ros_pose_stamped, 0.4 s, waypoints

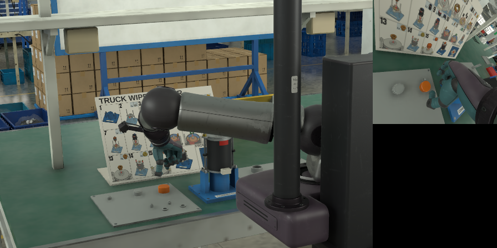R 631 170 58, 1 -2 -100, 76 -64 2, 29, tips 16 16 107, 16 77 108, 7 43 74, -10 41 66, -22 39 60. Base. Camera -1074 771 662, 90 -36 -24, -38 -93 -3
pose: {position: {x: 0.6314, y: 0.1698, z: 0.0581}, orientation: {x: 0.907, y: 0.421, z: 0.003, w: 0.010}}
gripper: {position: 0.0287}
thumb: {thumb_x: 0.0162, thumb_y: 0.0165, thumb_z: 0.1068}
index: {index_x: 0.0160, index_y: 0.0773, index_z: 0.1076}
middle: {middle_x: 0.0066, middle_y: 0.0431, middle_z: 0.0739}
ring: {ring_x: -0.0097, ring_y: 0.0407, ring_z: 0.0656}
little: {little_x: -0.0217, little_y: 0.0390, little_z: 0.0596}
base: {forward: 0.0000, left: 0.0000, turn_left: 0.000}

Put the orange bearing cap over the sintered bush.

pose: {position: {x: 0.6312, y: 0.1706, z: 0.0017}, orientation: {x: 0.939, y: 0.344, z: 0.002, w: 0.010}}
gripper: {position: 0.0290}
thumb: {thumb_x: 0.0163, thumb_y: 0.0163, thumb_z: 0.1068}
index: {index_x: 0.0158, index_y: 0.0770, index_z: 0.1073}
middle: {middle_x: 0.0066, middle_y: 0.0431, middle_z: 0.0740}
ring: {ring_x: -0.0097, ring_y: 0.0407, ring_z: 0.0657}
little: {little_x: -0.0216, little_y: 0.0390, little_z: 0.0597}
base: {forward: 0.0000, left: 0.0001, turn_left: 0.000}
